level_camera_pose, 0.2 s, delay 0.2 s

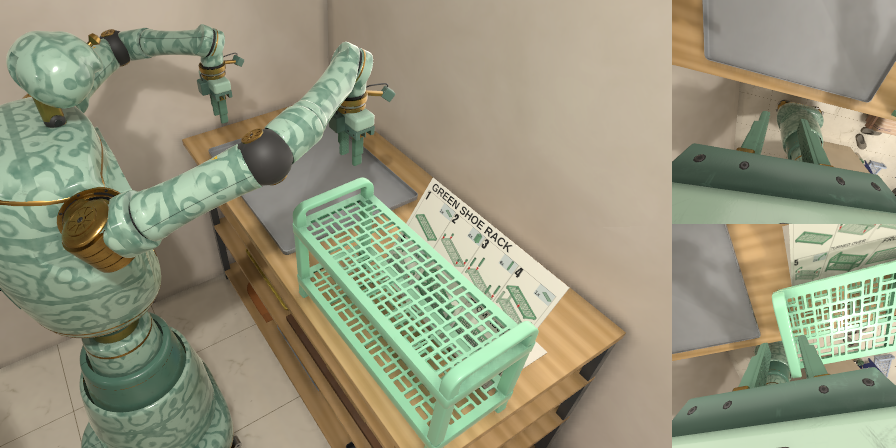R 27 657 938, 1 100 0, 55 -1 -84, 39. L -333 747 1264, -1 100 0, 54 0 -84, 40. Base. Camera 1825, -1 68 73, 100 1 0
R507664484501600500555499416039 L417687566499600500554500416040 B500500500

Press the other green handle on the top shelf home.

R501655481500600499554499416055
